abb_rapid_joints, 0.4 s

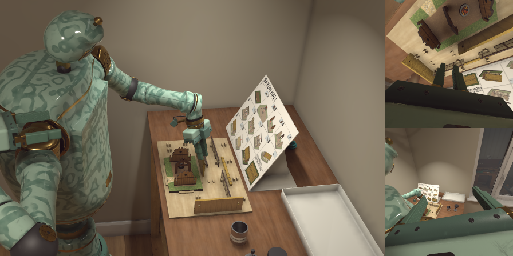R joints 86 66 55 143 -96 144 -5, 108 -295 624, 84 53 -8, 53 -82 21, 110. L joints 15 46 -21 116 79 -103 36, 421 289 133, 27 -15 -95, 49 87 0, 18. Torso joints 417. Base. Camera 500 -1187 1276, -7 82 -57, 99 11 5
T_ROB_R: MoveAbsJ [86.3,66.3,55.4,143.5,-96.2,144.2,-5.0], vmax, fine, tool0;
T_ROB_R: g_MoveTo 110.0;
T_ROB_L: MoveAbsJ [14.9,45.6,-20.6,115.6,79.3,-103.4,36.3], vmax, fine, tool0;
T_ROB_L: g_MoveTo 18.3;
Set_torso [417.2];
Set_base [0.0,0.0,0.0];

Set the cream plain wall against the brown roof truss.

T_ROB_R: MoveAbsJ [86.2,66.2,55.5,143.4,-96.3,144.3,-5.1], vmax, fine, tool0;
T_ROB_L: MoveAbsJ [23.4,41.8,-23.3,102.6,85.9,-101.9,11.7], vmax, fine, tool0;
Set_base [0.2,0.0,0.0];
